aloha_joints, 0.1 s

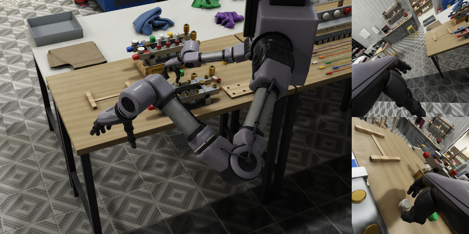R joints -5 31 79 11 -43 35, 432 -542 52, 0 1 -100, 87 -50 0, 46, tips 15 16 125, 23 77 126, 5 77 126, -11 40 66, -27 38 59. L joints 23 63 119 80 -86 -3, 480 400 458, 0 0 -100, -82 57 0, 96, tips 15 12 123, 26 -105 124, 5 -106 125, -16 -106 122, -40 -102 103. Torso joints 704. Base. Camera 202 1417 1335, 8 -79 -61, -99 -10 -1
[0.401, 1.093, 2.075, 1.399, -1.504, -0.059, 1.00, 0.015, 0.012, 0.123, 0.026, -0.105, 0.124, 0.005, -0.106, 0.125, -0.016, -0.106, 0.122, -0.040, -0.102, 0.103, -0.085, 0.538, 1.372, 0.197, -0.747, 0.615, 0.48, 0.015, 0.016, 0.125, 0.023, 0.077, 0.126, 0.005, 0.077, 0.126, -0.011, 0.040, 0.066, -0.027, 0.038, 0.059, 0.704, 0.000, 0.000, 0.000]

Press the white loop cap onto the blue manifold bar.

[0.401, 1.094, 2.075, 1.399, -1.504, -0.059, 1.00, 0.015, 0.012, 0.123, 0.026, -0.105, 0.124, 0.005, -0.106, 0.125, -0.016, -0.106, 0.122, -0.040, -0.102, 0.103, -0.082, 0.537, 1.366, 0.198, -0.743, 0.612, 0.48, 0.015, 0.016, 0.125, 0.023, 0.077, 0.126, 0.005, 0.078, 0.126, -0.012, 0.041, 0.065, -0.027, 0.038, 0.059, 0.704, 0.000, 0.000, 0.000]
